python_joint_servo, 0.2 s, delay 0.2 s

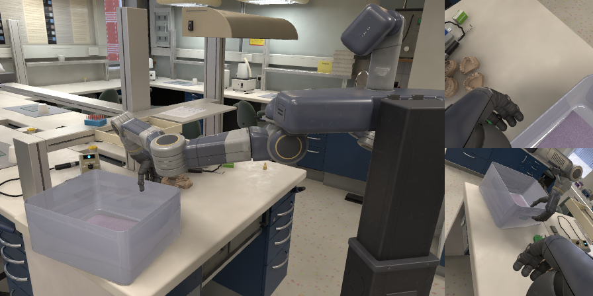R joints 5 75 -62 90 85 -77 -16, 382 140 255, -1 8 -100, -8 99 9, 40, tips 15 19 124, 21 75 126, 4 74 125, -13 75 122, -27 77 109. L joints 78 82 -80 48 99 -95 -70, 388 576 144, -33 9 -94, -67 68 31, 46, tips 15 -16 124, 20 -78 125, 5 -77 126, -13 -78 122, -28 -80 109. Torso joints 630. Camera -704 531 650, 93 -18 -31, -18 -98 3
right.servo_j([0.089, 1.301, -1.079, 1.574, 1.480, -1.341, -0.286])
right.gripper.move(0.040)
right.move_thumb(0.015, 0.019, 0.124)
right.move_index(0.021, 0.075, 0.126)
right.move_middle(0.004, 0.074, 0.125)
right.move_ring(-0.013, 0.075, 0.122)
right.move_little(-0.027, 0.077, 0.109)
left.servo_j([1.368, 1.438, -1.398, 0.843, 1.721, -1.659, -1.226])
left.gripper.move(0.046)
left.move_thumb(0.015, -0.016, 0.124)
left.move_index(0.020, -0.078, 0.125)
left.move_middle(0.005, -0.077, 0.126)
left.move_ring(-0.013, -0.078, 0.122)
left.move_little(-0.028, -0.080, 0.109)
torso.move(0.630)

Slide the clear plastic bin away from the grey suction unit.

right.servo_j([0.091, 1.297, -1.081, 1.576, 1.478, -1.339, -0.287])
right.gripper.move(0.041)
right.move_thumb(0.015, 0.019, 0.125)
right.move_index(0.021, 0.075, 0.125)
left.servo_j([1.365, 1.508, -1.352, 0.864, 1.749, -1.730, -1.176])
left.move_thumb(0.016, -0.016, 0.124)
left.move_index(0.021, -0.078, 0.125)
left.move_middle(0.005, -0.078, 0.126)
left.move_ring(-0.013, -0.078, 0.121)
left.move_little(-0.027, -0.080, 0.109)
torso.move(0.631)
